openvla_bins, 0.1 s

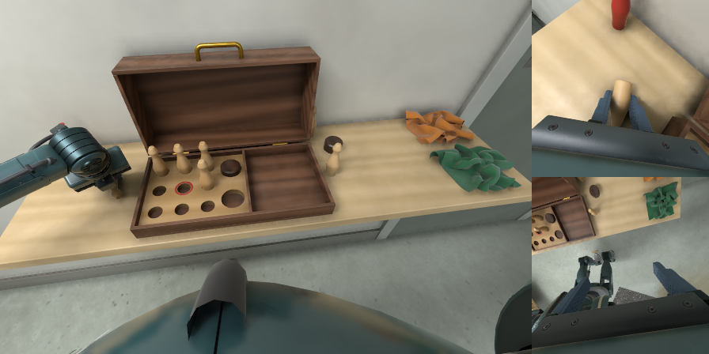R 303 -210 168, 0 67 74, 99 -10 9, 110. L -385 6 601, -34 24 91, 79 -46 41, 30. Base. Head -8 48. Camera 1315, 0 -67 -74

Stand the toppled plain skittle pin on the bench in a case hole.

128 128 128 128 128 128 255 128 128 128 128 128 126 54 128 128 128 128 128
